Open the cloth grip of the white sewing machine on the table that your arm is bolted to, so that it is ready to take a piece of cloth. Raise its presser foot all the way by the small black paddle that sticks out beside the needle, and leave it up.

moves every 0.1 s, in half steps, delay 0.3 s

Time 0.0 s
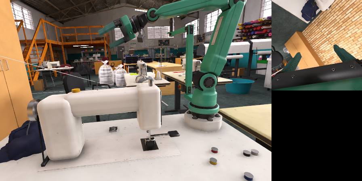C514 R466484421408539500483460410110

hold
R504504499496502500500
R512508497490504496500
R525518492475510491500
R542530488459516484500
R561542485444524477500
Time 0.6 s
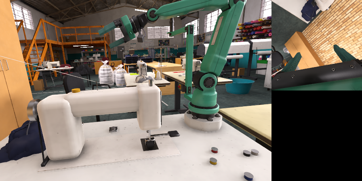C514 R467485421408539500483459410110

R574548481431532473500
R584554479425538469500
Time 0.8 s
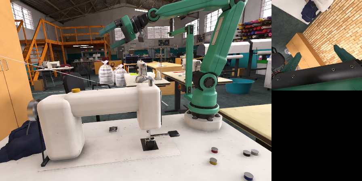C514 R469486421409541500479454414110

R588558478424542466462
R590560477425546463500
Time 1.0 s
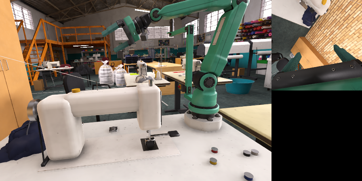C514 R472488420411545499473445421110

R591560475427548462500
R590562473431552461500
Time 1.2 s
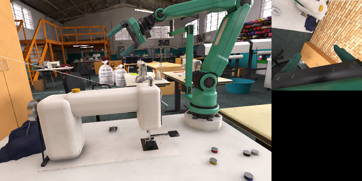C514 R480494418416554497458431441110

R590562471434552459500
R588566467438554458500
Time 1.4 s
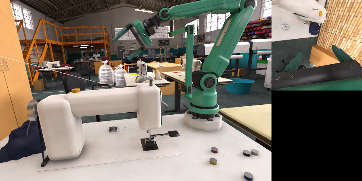C514 R486497416420559496448427456089

R589568465442556456500
R586570462446556455500
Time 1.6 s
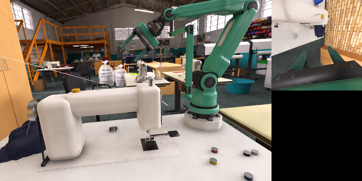C514 R493502414425566494436426479072

R585572460451556453500
R582574457457556452500
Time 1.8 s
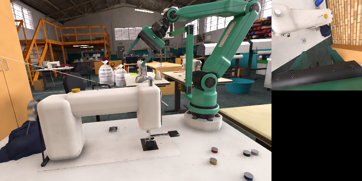C514 R500507412432573492426432502072

R579578456464558452500
R576582453470558452500
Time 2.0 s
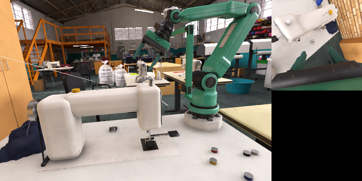C514 R507513409440580490421444523072

R573586450476558451500
R567590447481558452500
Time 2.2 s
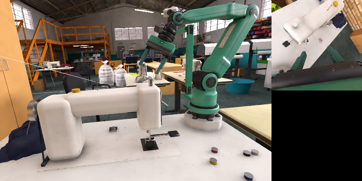C514 R515520405452587488420462546072

R562594445488560453500
R558600445495560455500
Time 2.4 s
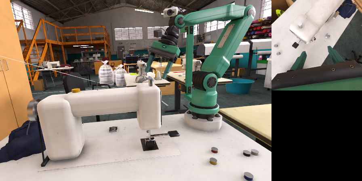C514 R520525402459590488423473558072

R553608443501560459500
R546616441505560464500
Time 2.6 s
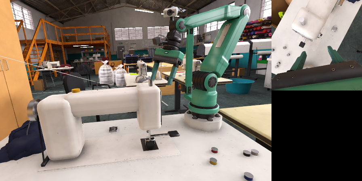C514 R525532399470594488430487571072

R535622441508560471500
R527618448508554477500
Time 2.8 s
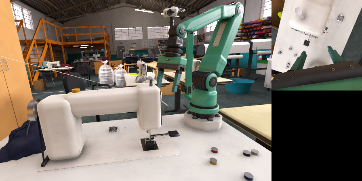C514 R531542393483598490445499584072

R517606457509546484500
R511584468507536491500
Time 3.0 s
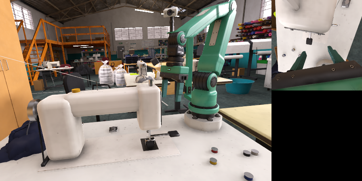C514 R534551389492599494460502592072

R505560479504526494500
R502536488
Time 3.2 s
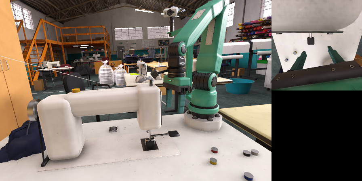C514 R536561385497600498474501597072

hold
R499508498500502500500
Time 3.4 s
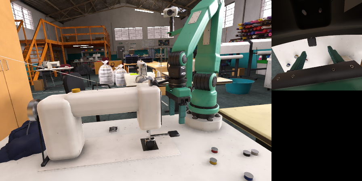C514 R537568382500600500484500599072

hold
hold
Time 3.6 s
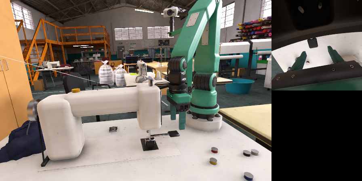C514 R537571381501600501488499599072

hold
R494506496
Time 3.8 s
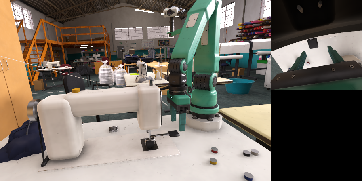C514 R537571381501600501489499599072

R491516493498502501500
R485530489499502503500
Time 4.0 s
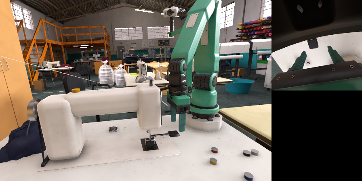C514 R537571381501600501489499599072

R482542488497502503500
R485548489
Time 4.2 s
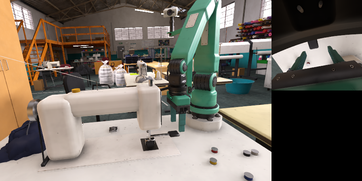C514 R537572381501600501488499599072

R488548492
R494540496
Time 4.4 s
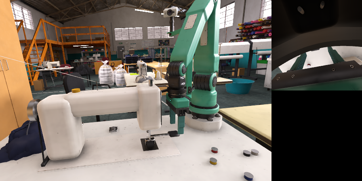C514 R535575380500600500489500599072

R497528497
R497516499
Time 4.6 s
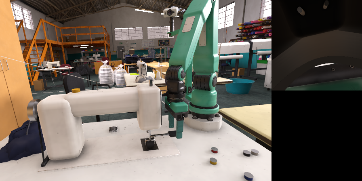C514 R534578379500600500489500599072

R500508500
hold
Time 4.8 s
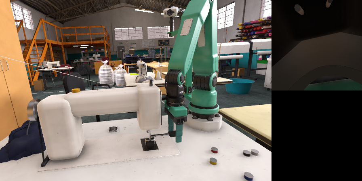C514 R533582379499600499490501599072

R500500500500500500460
R500500500500500500460
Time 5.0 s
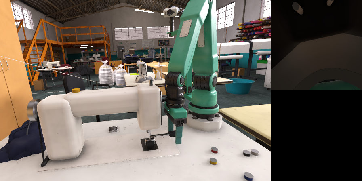C514 R533583379499600499490501599072

R500500500500500500460
R500500500500500500460
